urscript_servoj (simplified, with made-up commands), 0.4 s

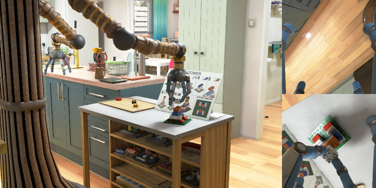R joints 79 55 -94 86 55 -84 -104, 601 -556 133, 0 0 -100, -40 92 0, 25, tips 0 -23 178, 116 0 177, 1 22 178, -116 0 177. L joints -3 48 86 97 -48 -98 1, 454 674 188, 0 0 -100, 0 -100 0, 195, tips 0 110 179, 110 0 179, 0 -110 179, -110 0 179. Torso joints 567. Base. Camera -770 -1884 529, 62 76 -19, 77 -64 0
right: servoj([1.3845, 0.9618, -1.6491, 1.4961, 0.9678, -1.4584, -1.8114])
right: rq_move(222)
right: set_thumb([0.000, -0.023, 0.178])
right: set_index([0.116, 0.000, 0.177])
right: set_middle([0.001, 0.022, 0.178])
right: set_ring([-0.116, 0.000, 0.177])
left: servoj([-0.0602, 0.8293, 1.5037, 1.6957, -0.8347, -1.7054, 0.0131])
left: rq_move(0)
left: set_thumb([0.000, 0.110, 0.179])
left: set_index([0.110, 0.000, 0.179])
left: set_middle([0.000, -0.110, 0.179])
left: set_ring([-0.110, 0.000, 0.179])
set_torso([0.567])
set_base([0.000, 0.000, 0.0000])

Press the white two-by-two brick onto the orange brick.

right: servoj([1.3743, 0.9435, -1.6552, 1.4593, 0.9539, -1.4325, -1.8174])
right: rq_move(241)
right: set_thumb([0.000, -0.005, 0.168])
right: set_index([0.116, 0.000, 0.176])
right: set_middle([0.001, -0.004, 0.163])
right: set_ring([-0.117, 0.000, 0.177])
